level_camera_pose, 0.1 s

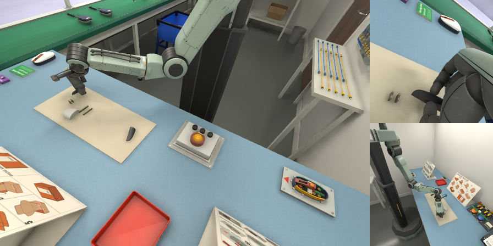R -438 586 643, 0 100 0, -71 0 71, 6, tips 22 38 128, 24 72 131, 8 54 78, -14 51 69. Base. Camera 621, 9 76 64, 99 -11 0
R391647411500600500429500571006t500500500i500500500m500500500r500500500 B500500500

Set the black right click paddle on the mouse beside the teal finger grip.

R391645411500600500429500571000t501503499i501497498
